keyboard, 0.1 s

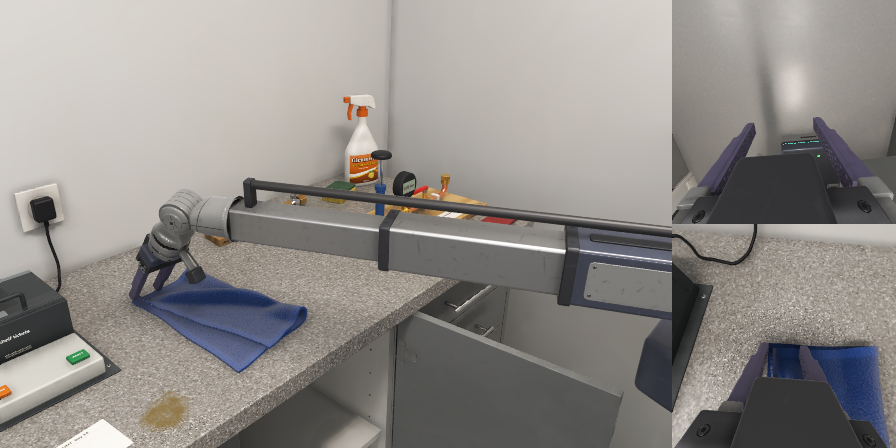R -373 573 986, -47 82 33, 64 6 76, 42. L 302 614 -145, 0 100 0, -73 0 68, 80. Camera 1513, 0 40 91, 100 1 0

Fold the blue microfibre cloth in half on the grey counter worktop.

R> d1 r7 s2 i2 j1
